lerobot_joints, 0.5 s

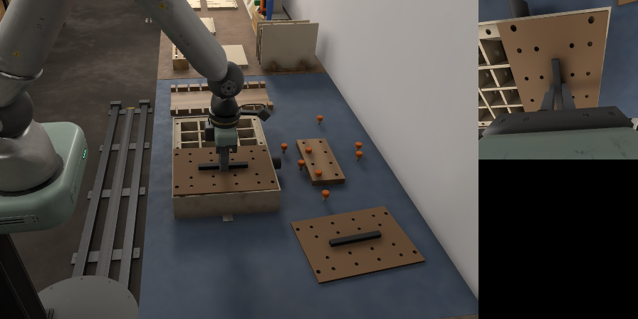R joints 7 29 8 117 -4 36 4, 485 5 847, -3 3 -100, -2 -100 -3, 14. Torso joints 482. Base. Camera 402 -780 1458, 12 79 -60, 99 -14 1
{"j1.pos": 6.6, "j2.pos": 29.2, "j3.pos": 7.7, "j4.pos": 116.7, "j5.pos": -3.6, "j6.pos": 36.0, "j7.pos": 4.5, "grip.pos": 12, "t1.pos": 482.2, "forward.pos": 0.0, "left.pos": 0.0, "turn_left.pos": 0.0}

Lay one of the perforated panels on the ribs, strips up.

{"j1.pos": 5.3, "j2.pos": 29.6, "j3.pos": 6.7, "j4.pos": 116.7, "j5.pos": -4.7, "j6.pos": 34.9, "j7.pos": 5.9, "grip.pos": 0, "t1.pos": 482.3, "forward.pos": 0.0, "left.pos": -0.1, "turn_left.pos": 0.0}
